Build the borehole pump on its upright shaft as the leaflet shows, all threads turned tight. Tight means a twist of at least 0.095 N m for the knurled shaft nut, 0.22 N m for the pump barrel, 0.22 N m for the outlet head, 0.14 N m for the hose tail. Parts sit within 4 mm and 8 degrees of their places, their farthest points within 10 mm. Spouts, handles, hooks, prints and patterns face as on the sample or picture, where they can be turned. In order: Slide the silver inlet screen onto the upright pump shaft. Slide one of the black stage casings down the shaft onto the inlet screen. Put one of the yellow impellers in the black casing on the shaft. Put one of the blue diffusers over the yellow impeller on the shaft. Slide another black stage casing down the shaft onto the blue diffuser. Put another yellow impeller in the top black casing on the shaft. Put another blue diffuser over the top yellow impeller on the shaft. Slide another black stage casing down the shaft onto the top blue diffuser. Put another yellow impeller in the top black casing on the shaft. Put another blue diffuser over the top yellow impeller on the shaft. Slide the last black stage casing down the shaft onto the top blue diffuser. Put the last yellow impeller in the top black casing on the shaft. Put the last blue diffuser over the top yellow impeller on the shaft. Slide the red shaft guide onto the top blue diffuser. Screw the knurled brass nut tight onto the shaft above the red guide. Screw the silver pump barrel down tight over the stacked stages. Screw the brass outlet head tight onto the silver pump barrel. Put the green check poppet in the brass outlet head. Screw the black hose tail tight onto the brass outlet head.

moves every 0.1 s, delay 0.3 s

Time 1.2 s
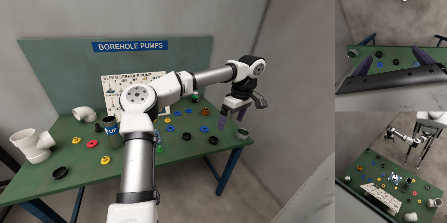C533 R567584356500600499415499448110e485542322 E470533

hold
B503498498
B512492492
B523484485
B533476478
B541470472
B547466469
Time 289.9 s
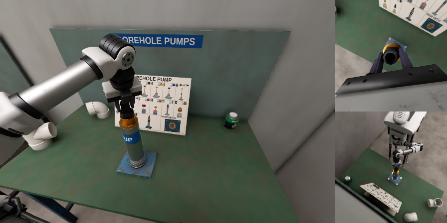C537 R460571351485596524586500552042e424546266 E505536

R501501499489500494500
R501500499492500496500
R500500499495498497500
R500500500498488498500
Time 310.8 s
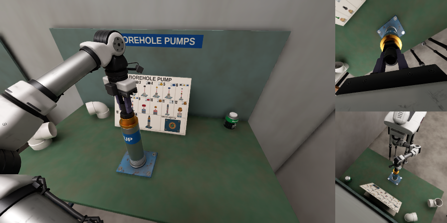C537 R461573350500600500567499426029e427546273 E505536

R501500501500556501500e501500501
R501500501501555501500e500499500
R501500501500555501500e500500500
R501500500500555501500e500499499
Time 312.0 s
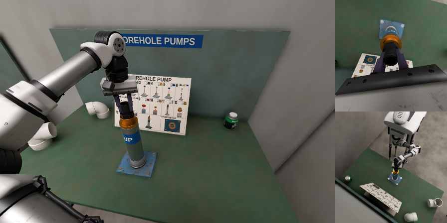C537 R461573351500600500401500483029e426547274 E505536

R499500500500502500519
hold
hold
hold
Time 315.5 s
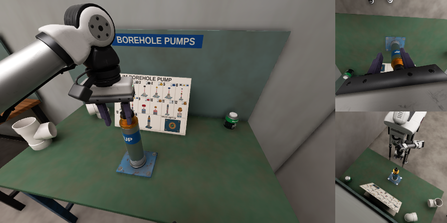C537 R467562319500600500401500488048e423544252 E505536

done
